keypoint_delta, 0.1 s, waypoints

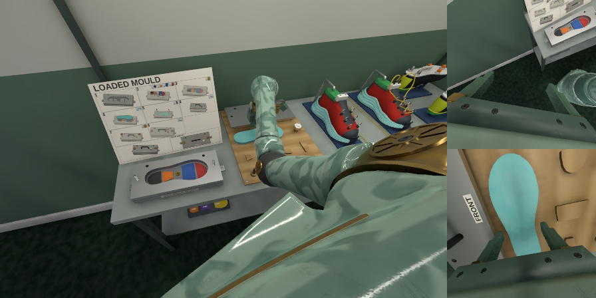R 139 560 532, 1 100 0, 24 0 -97, 77. L -449 191 -16, -15 83 54, 89 36 -30, 110. Base. Head -37 52. Camera 590, 0 79 62, 100 0 0

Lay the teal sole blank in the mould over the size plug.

R499509500501501500503501501 L500500499500500501500500501 B500500500 E503498
